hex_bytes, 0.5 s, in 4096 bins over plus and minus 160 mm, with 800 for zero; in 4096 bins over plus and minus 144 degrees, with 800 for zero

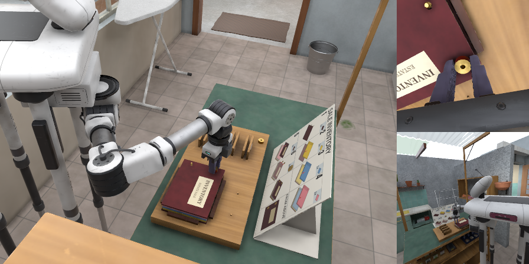R 100 828 797, -1 100 0, 55 1 84, 21. Camera 916, 4 65 76, 100 -6 0

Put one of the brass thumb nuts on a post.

8047F3804802802B83DB7
